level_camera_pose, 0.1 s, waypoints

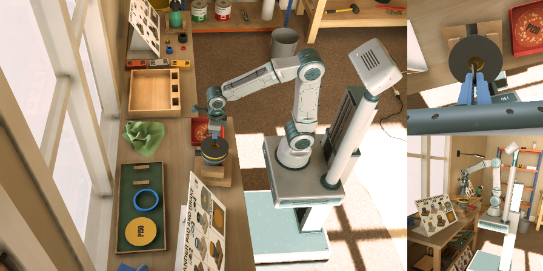R 80 1281 1079, 2 100 1, 11 -1 99, 4. Base. Camera 1530, 2 77 64, 100 -2 0
R520820520502600501511499599004 B500500500

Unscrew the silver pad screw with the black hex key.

R520821520500600500456500590000
